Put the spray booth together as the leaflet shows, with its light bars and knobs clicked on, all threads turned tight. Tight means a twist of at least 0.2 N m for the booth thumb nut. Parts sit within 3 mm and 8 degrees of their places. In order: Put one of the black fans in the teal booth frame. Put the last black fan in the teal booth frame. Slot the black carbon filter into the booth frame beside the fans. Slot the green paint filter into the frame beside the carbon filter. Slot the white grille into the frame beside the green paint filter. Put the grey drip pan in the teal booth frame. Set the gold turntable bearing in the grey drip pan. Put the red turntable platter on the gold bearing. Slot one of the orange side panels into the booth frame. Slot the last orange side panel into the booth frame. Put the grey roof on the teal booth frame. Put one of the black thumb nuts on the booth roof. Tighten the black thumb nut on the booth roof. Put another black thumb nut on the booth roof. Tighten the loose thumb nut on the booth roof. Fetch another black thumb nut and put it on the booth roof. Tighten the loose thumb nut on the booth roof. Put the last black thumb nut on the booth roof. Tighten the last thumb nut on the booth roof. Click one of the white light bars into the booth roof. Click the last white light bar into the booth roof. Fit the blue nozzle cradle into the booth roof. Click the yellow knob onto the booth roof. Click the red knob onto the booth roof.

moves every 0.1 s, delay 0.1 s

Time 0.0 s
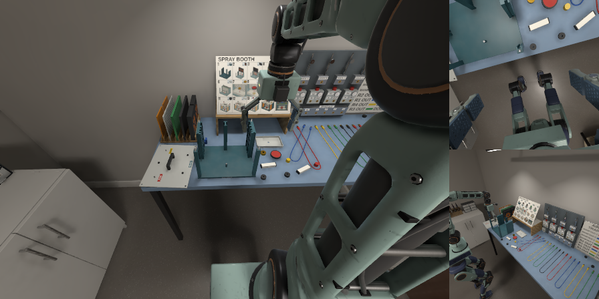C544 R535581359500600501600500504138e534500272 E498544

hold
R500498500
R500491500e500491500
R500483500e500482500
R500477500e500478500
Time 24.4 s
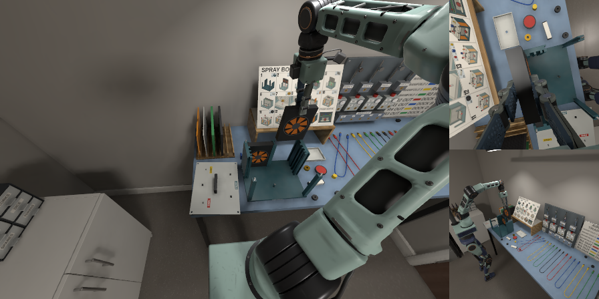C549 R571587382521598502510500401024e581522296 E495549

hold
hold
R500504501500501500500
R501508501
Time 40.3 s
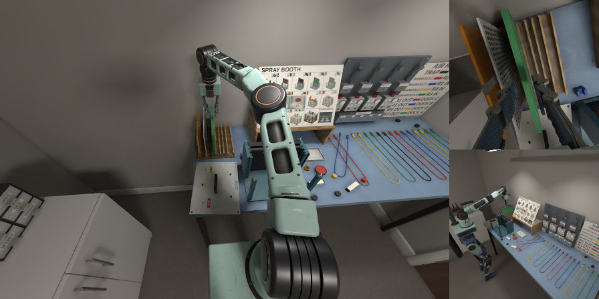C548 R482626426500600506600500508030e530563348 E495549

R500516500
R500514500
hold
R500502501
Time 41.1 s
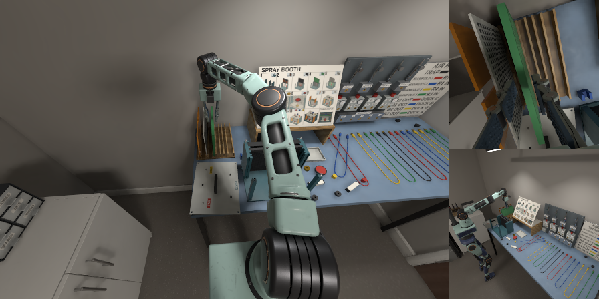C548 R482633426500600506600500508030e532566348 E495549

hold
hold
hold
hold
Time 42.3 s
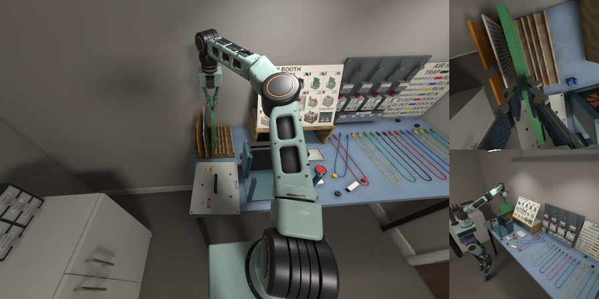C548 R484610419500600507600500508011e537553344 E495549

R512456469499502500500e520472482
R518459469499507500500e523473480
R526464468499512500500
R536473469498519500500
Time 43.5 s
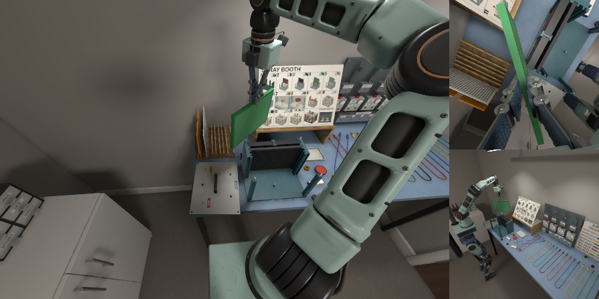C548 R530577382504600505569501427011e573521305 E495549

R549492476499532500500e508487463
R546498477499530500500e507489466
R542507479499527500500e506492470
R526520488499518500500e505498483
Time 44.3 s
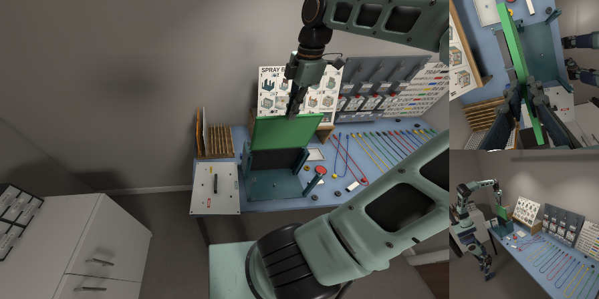C549 R557584369506600500510499400011e580515284 E495549

hold
hold
R499504500500501500500
R500509500500502500500
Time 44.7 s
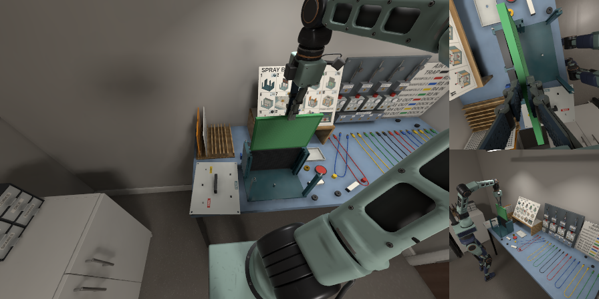C548 R557584369505600500510500401011e580516284 E495549

R500510501
R501509501500501500500
R501507500
R500506500
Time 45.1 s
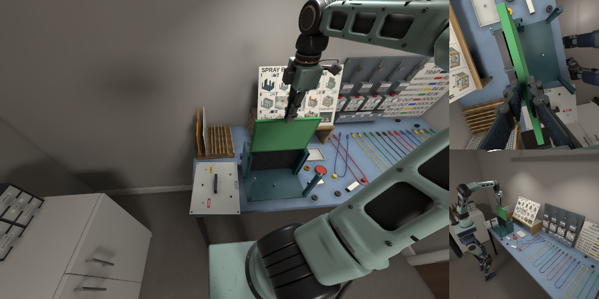C548 R558588369506600500508500400011e580516285 E495549

R500505500
R500504500
R500503500
R500501500
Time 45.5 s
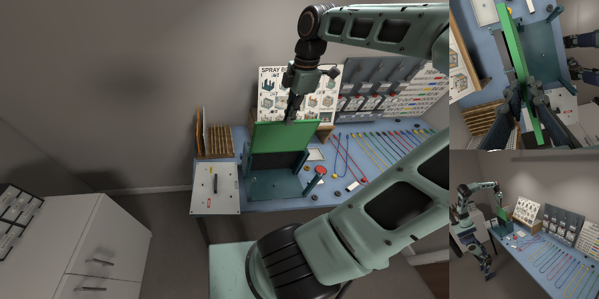C548 R558590369505600500508499400011e580516285 E495549

hold
hold
R500514500501500500500e506504500
R500529499e509507501
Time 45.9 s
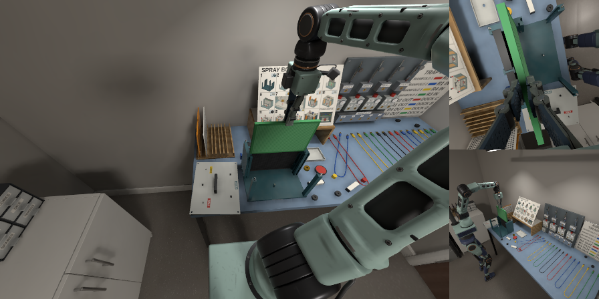C548 R558591369506600500508500400011e581516285 E495549

R500539499501501500500e509508503
R499541500e509509506
R500542501e509510509
R500543501e509511511
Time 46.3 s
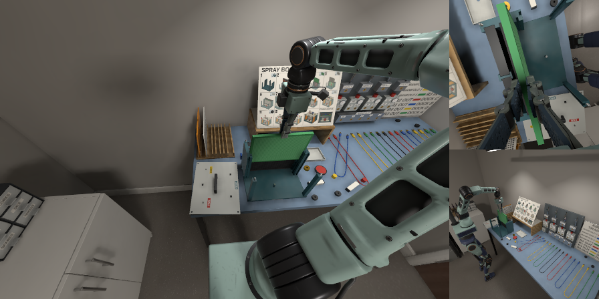C548 R558608369506600501508501400011e584520287 E495549

R500543501e508512512
R500539501501500500500e507512512
R499528501
R500517500
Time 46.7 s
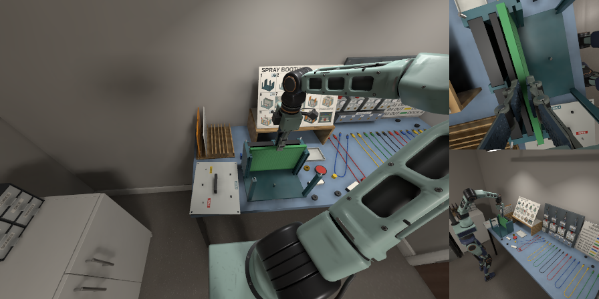C548 R558626369506600501508501400011e588525293 E495549

R500507500
R500501501
hold
hold
R500500501500500500511
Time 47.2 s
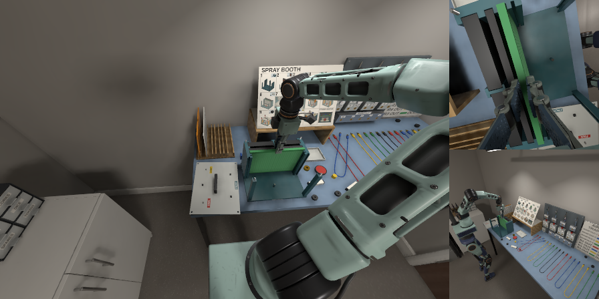C548 R558630369506600501508501400011e589526294 E495549

hold
hold
hold
R500500499
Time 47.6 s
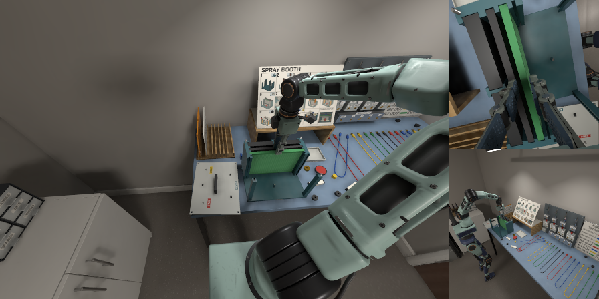C548 R557630369506600501508501400022e589527294 E495549

hold
hold
hold
hold
R492482505500496500500
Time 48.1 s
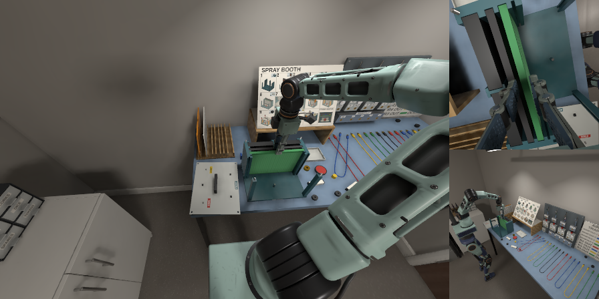C548 R557630369506600501508501400022e589526294 E495549

R481466511500490500500e492495504
R468471517500483499500e490501517
R460487523499478499500e488508530
R456497526499476499500e486512536
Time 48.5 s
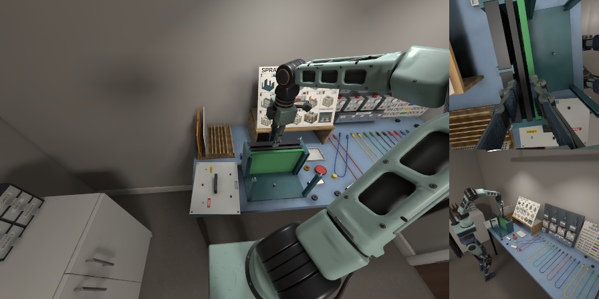C548 R550619373506600503522501403022e586525297 E495549

R455500525500475499500e484514537
R455501525500475499500e482514536
R456501525501476499500e480515535
R455501525501476500500e478516533
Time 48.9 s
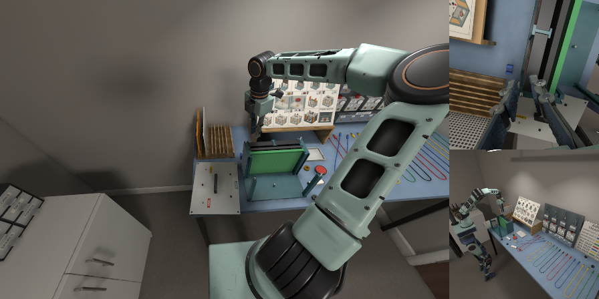C548 R530619384506600503556499417022e578531314 E495549

R454501525501475500500e474517532
R455501526501475499500e472517530
R455501525501476499500e470517528
R455501525501476500500e468517526
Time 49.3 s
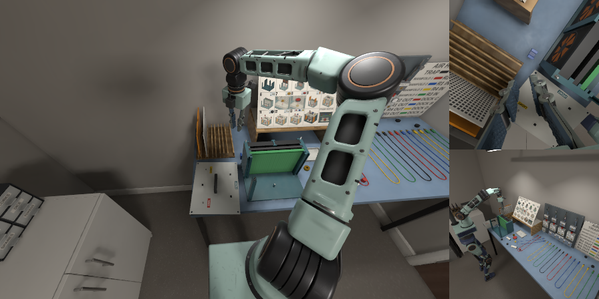C548 R510619395506600506583498444022e567539328 E495549

R456502526501476500500e466518524
R455501526502476500500e464519522
R455502526502476500500
R457503527502478500500
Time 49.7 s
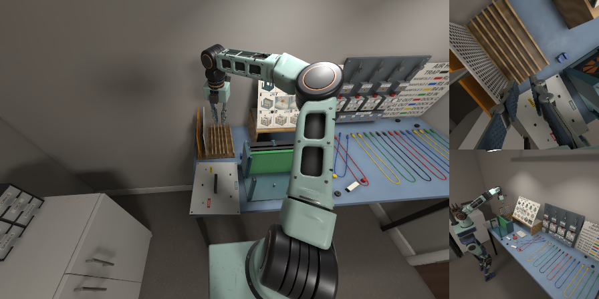C548 R490620406504600508597498478022e551547339 E495549

R460506530502480500500
R469511533502487500500
R479514533502494500500
R490509522
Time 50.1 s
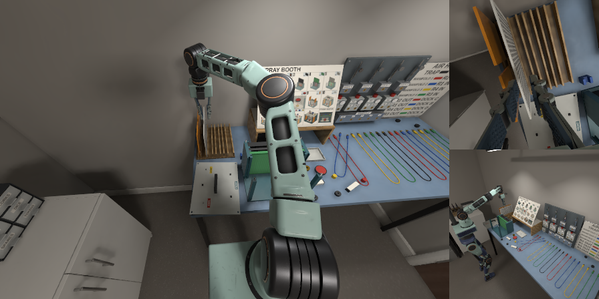C548 R474623419502600510600498506022e530557346 E495549

R498503508
hold
hold
hold
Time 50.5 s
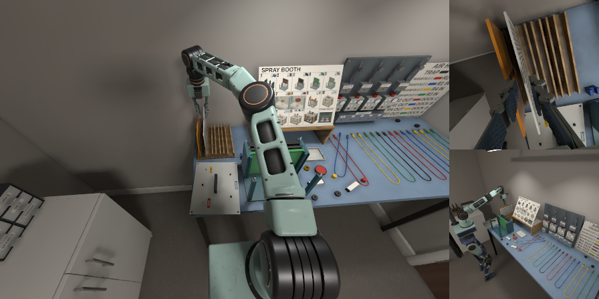C548 R471625424502599511600497508022e523561347 E495549

hold
R500499500
hold
R500504500
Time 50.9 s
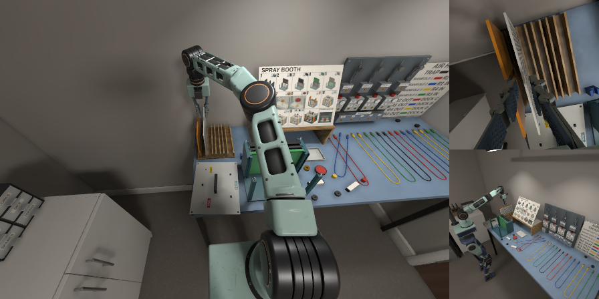C548 R471625424502599511600498508022e523561347 E495549

R500512501
R500517502e503511503
R500517501
R501511500
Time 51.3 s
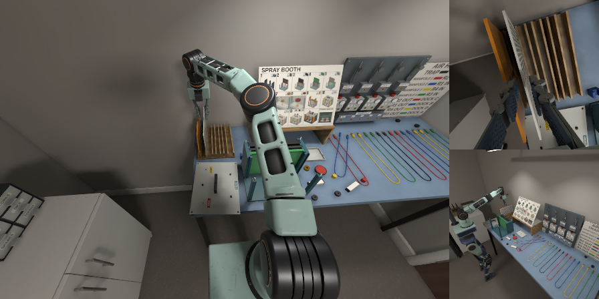C548 R471629425501599511600498508022e524563348 E495549

hold
R500501500
hold
hold
R500500500500500500478
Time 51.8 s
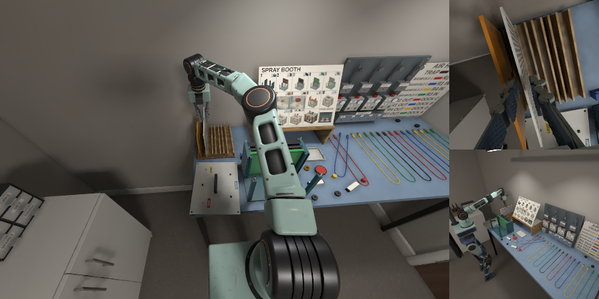C548 R471632425501599511600498507022e525565348 E495549

hold
hold
hold
hold
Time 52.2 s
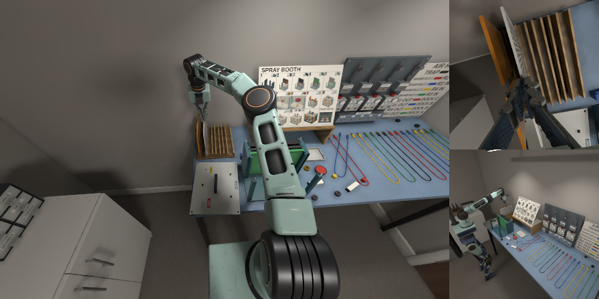C548 R471632425501599511600498507003e525565348 E495549

hold
hold
hold
R499491500
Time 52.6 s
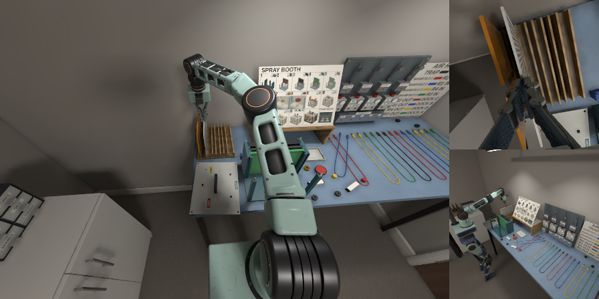C548 R471632425502599511600498508003e525565348 E495549

R499476500
R500460497
R502452492
R505448488e504477492
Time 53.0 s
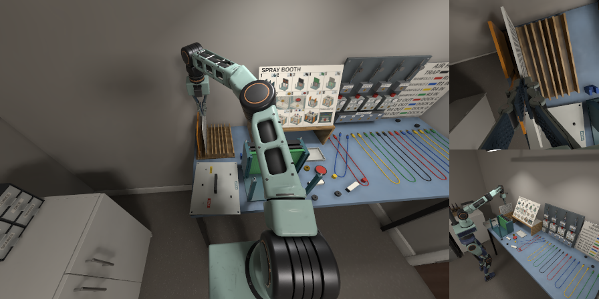C548 R471620424501599511600498508003e523560346 E495549

R508448484
R514453481499503500500
R521457477499508500500
R529465475499513500500
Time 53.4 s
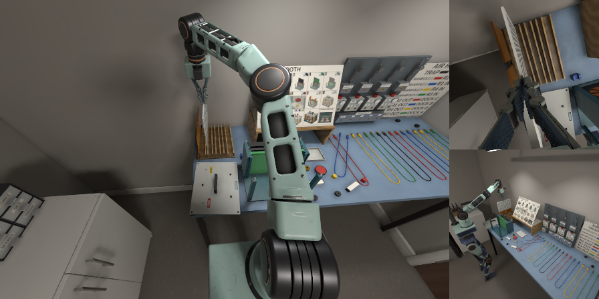C548 R476598417502599511600498504003e527549342 E495549

R538474473499518500500e541475482
R543482472499522501500e545477480
R545487472499524501500e544478476
R546489472499524500500e539478473
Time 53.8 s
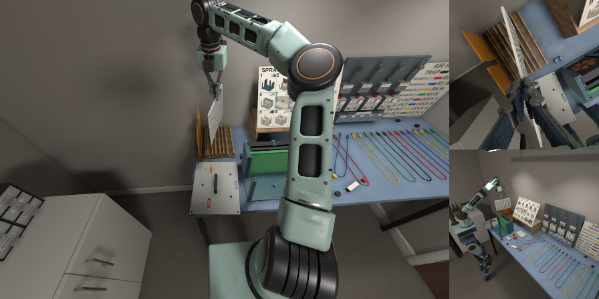C548 R492588405504599511597499476003e544537334 E495549

R546490472499524500500e535479470
R547489472499524500500e532480467
R547489472499524500500e528481466
R546489472499524500500e524481464
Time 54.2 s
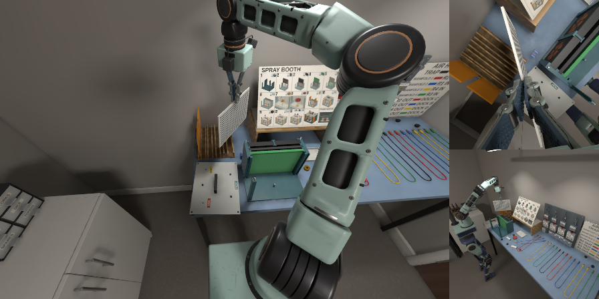C548 R512583393507599509582500443003e561527320 E495549

R546489472499525500500e521482462
R546489472499525500500e518484462
R546490473499524500500e515485462
R547490472499524500500e512486460
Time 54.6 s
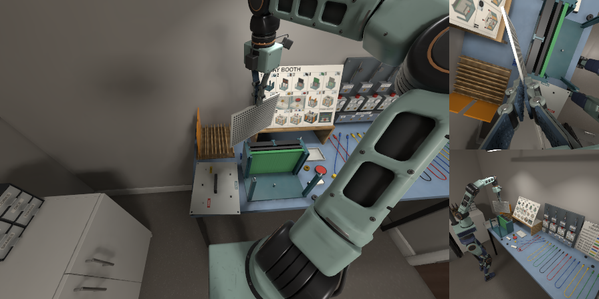C548 R532578381509599506557500418003e571519304 E495549

R547489472499525500500e509488461
R545493473500524500500e507490463
R542501474500522500500e506492466
R532513481499518500500
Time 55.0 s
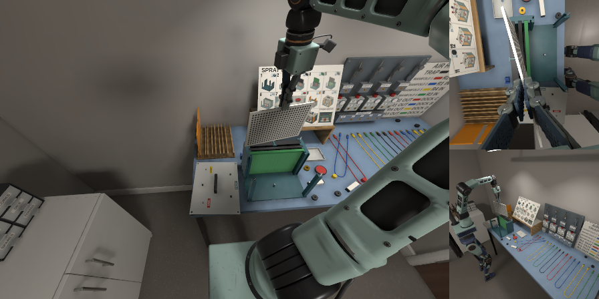C548 R552575369510599503524501403003e575513286 E495549

R514525492499510500500
R503524499499505499500
R499512500500502499500
hold
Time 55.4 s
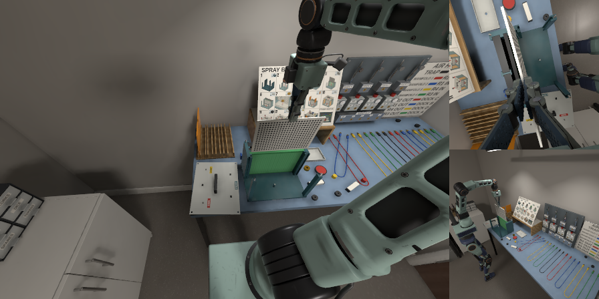C549 R558584365511599500509499400003e577512280 E495549

hold
hold
hold
R501504500
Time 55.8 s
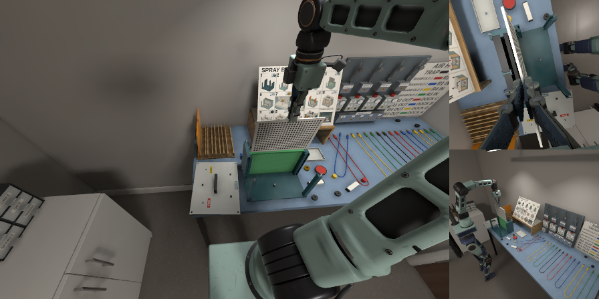C548 R558584365511599501509500400003e577512280 E495549

R501508499500501500500
R501509499e505503500
R500508499
R500507500
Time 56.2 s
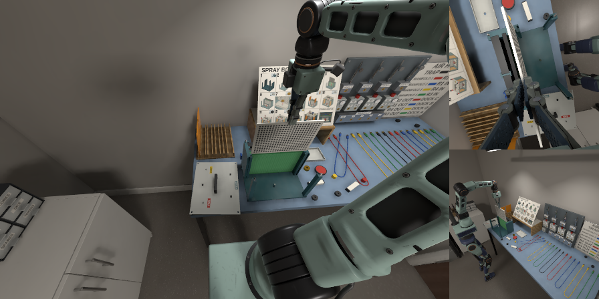C548 R558587365511599501509500400003e578513280 E495549

R500505500
R500505500
R500505500
R501505500
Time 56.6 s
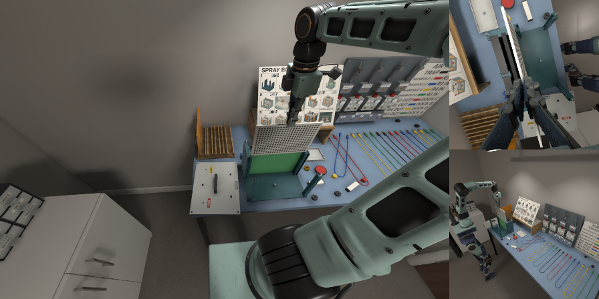C548 R558589365512599501509500400003e578513281 E495549

hold
hold
hold
R501497500
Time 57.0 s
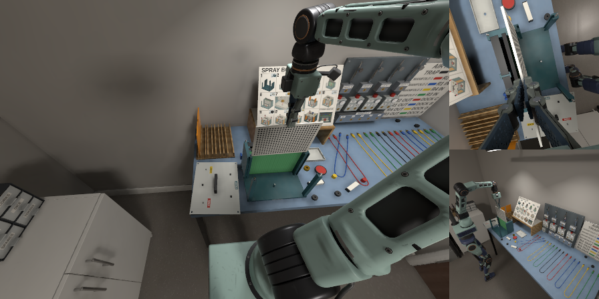C548 R558590365512599501509500400003e578513281 E495549

R501491500
R501487500
R500487499
R500495500
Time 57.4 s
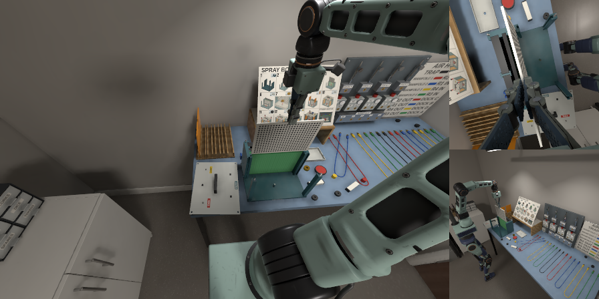C548 R558586365510599501509500400003e577513280 E495549

R500503500
hold
R500501500
hold
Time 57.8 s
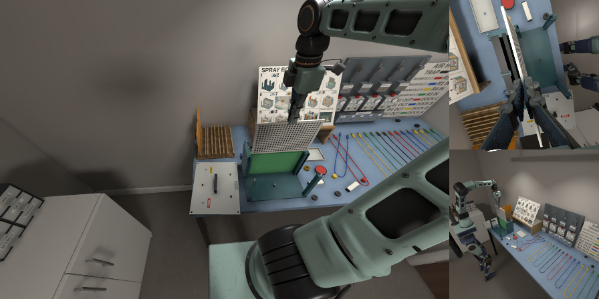C548 R558586365511599501509500400003e577512280 E495549

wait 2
R499502500e504503501
R499505500
R499506500
R499505500
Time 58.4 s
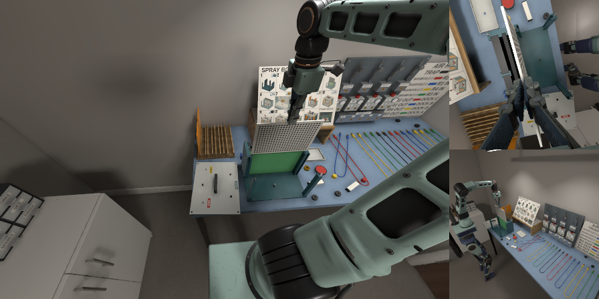C548 R558587365511599501509500400003e578513280 E495549

R499504500
R500504500
R500504500
R500504500
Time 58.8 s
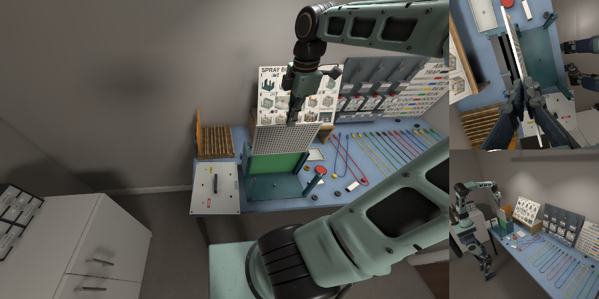C548 R558589365511599501509500400003e578513281 E495549

hold
hold
hold
R500514500
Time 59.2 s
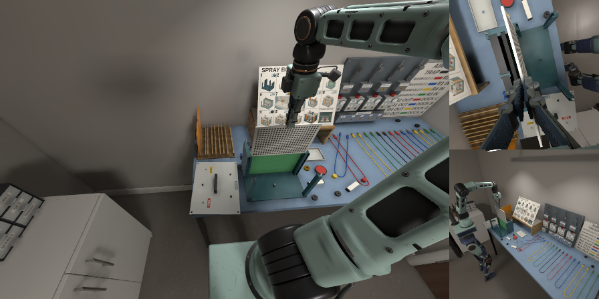C548 R558590365511599501509500400003e578513281 E495549

R500530501e507506506
R500539501e510509509
R501541501500500501500e510510510
R501543500e509510511
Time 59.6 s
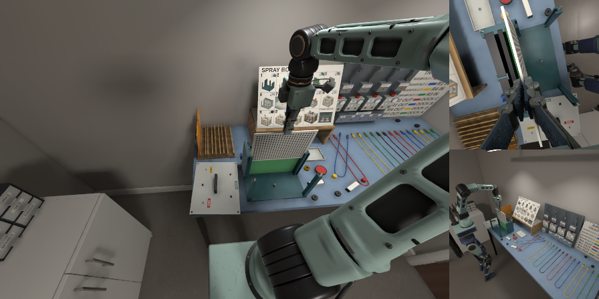C548 R558601365511599500508499400003e581516283 E495549

R500543500e509511512
R500543500e509512513
R500540500e508512514
R500528500e506509510
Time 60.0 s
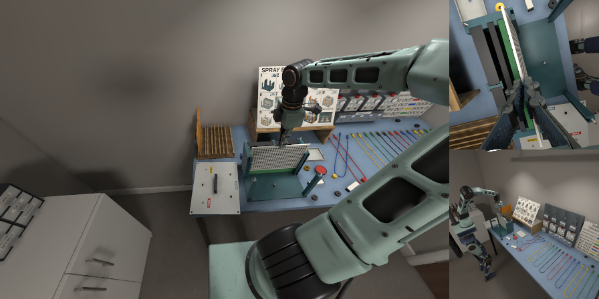C548 R558621365510599500508499400003e585521289 E495549

R500517500e503506506
R500507500e501503503
Re500501501
hold
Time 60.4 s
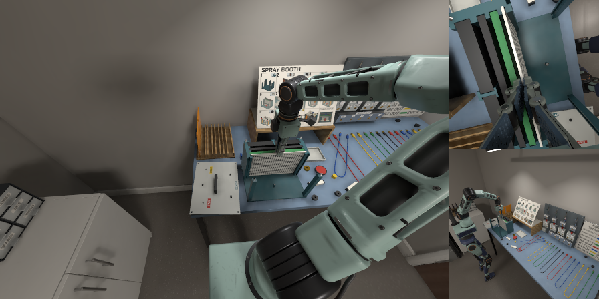C548 R558629365510599501508500400003e586523292 E495549

hold
R500500500500500500510
R500500500500500500508
R500500500
hold
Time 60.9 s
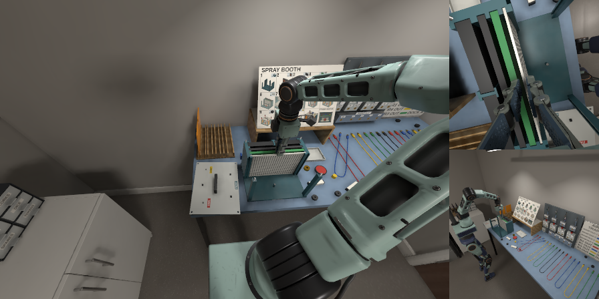C548 R558629365510600501508500400014e586523292 E495549

hold
hold
R517491505500500501509
R535482510e512505489
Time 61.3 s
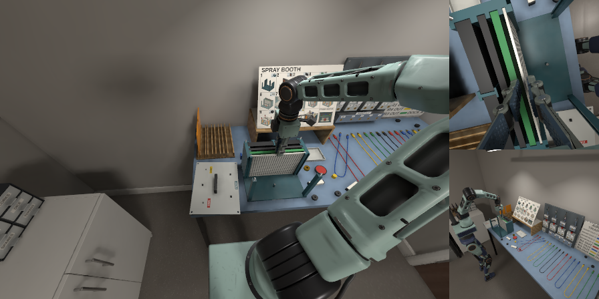C548 R559629365510600501509500400014e586523292 E495549

R546486512500501502500e517511490
R548494513500501503500e518515495
R549498514500500503500e517517498
R550499513500500502500e516518501
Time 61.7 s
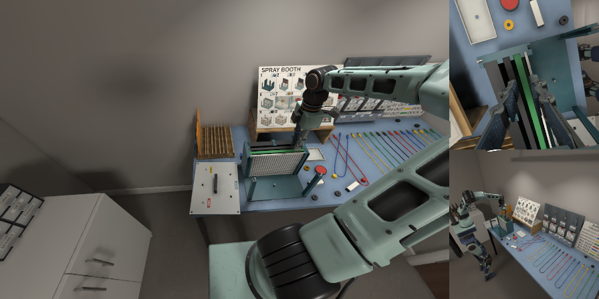C548 R579624371506600500508500400023e593528288 E495549

R550499513500500502500e515519503
R549500514500500502500e513519506
R549504514e513521509
R546510515500501501500e512524512
